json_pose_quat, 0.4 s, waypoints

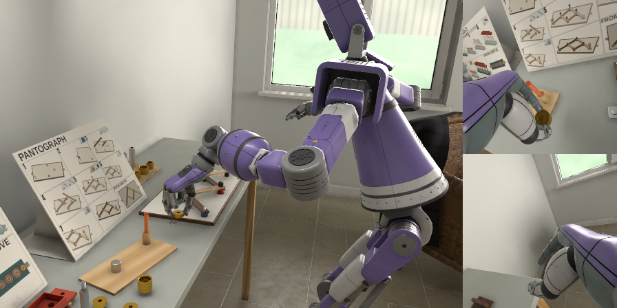R 395 -483 1001, 79 21 -58, 25 -97 0, 19, tips 15 23 124, 15 71 126, 7 44 74, -10 40 66. L 434 421 907, 1 1 -100, -69 -72 -1, 13, tips 15 -26 124, 15 -65 125, 7 -44 63, -10 -42 56. Base. Camera -103 1367 1422, 36 -88 -30, -92 -39 4
{"right": {"position": [0.395, -0.483, 1.001], "rotation": [0.060, -0.881, -0.111, -0.456], "gripper": 0.019, "thumb": [0.015, 0.023, 0.124], "index": [0.015, 0.071, 0.126], "middle": [0.007, 0.044, 0.074], "ring": [-0.010, 0.040, 0.066]}, "left": {"position": [0.434, 0.421, 0.907], "rotation": [0.004, -0.927, 0.374, -0.001], "gripper": 0.013, "thumb": [0.015, -0.026, 0.124], "index": [0.015, -0.065, 0.125], "middle": [0.007, -0.044, 0.063], "ring": [-0.010, -0.042, 0.056]}, "base": [0.000, 0.000, 0.000]}

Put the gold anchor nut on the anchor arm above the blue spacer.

{"right": {"index": [0.015, 0.071, 0.125], "middle": [0.007, 0.043, 0.073]}, "left": {"position": [0.424, 0.328, 0.915], "rotation": [-0.001, -0.863, 0.506, -0.001], "gripper": 0.000, "thumb": [0.016, -0.041, 0.120], "index": [0.017, -0.052, 0.121], "ring": [-0.010, -0.042, 0.057]}}
